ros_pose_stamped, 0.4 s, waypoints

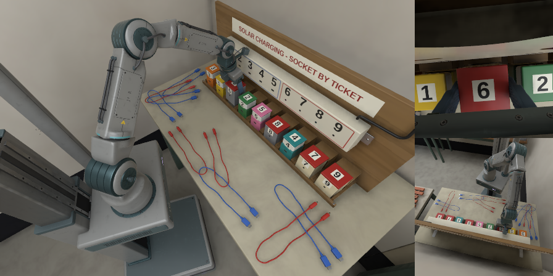R 572 376 116, 25 8 -97, 31 -95 0, 71. Base. Camera 314 -368 784, 7 60 -80, 96 -25 -10
pose: {position: {x: 0.5724, y: 0.3761, z: 0.1156}, orientation: {x: -0.979, y: -0.155, z: -0.129, w: 0.020}}
gripper: {position: 0.0709}
base: {forward: 0.0000, left: 0.0000, turn_left: 0.000}

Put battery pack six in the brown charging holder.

pose: {position: {x: 0.5722, y: 0.3759, z: 0.0890}, orientation: {x: -0.979, y: -0.155, z: -0.129, w: 0.020}}
gripper: {position: 0.0588}
